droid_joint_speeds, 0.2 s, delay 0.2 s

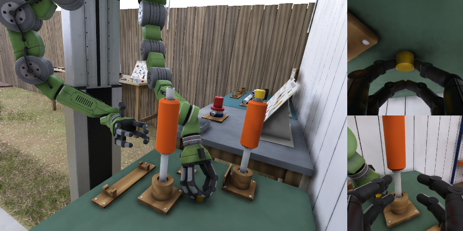R joints -57 -54 50 65 54 86 5, 404 -134 157, 98 -21 1, -21 -98 0, 38, tips 18 -27 147, 18 27 146, -18 27 146, -18 -27 146. L joints -26 13 21 46 13 -53 -74, 627 -61 29, 52 -24 -82, 41 91 0, 20, tips 19 17 145, 18 -19 146, -18 -4 140, -18 6 141. Torso joints 775. Base. Camera 853 -514 418, -60 74 -29, 76 65 9

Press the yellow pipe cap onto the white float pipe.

[0.00, 0.00, 0.00, 0.00, 0.00, -0.01, 0.00, 0.70, 0.000, 0.000, 0.000, 0.000, 0.000, 0.000, 0.000, 0.000, 0.000, 0.000, 0.000, 0.000, 0.10, -0.14, 0.47, 0.24, 0.56, -0.80, 0.06, 0.95, 0.000, 0.000, 0.000, 0.000, 0.000, 0.000, 0.000, 0.000, 0.000, 0.000, 0.000, 0.000, 0.000, 0.000, 0.000, 0.00]
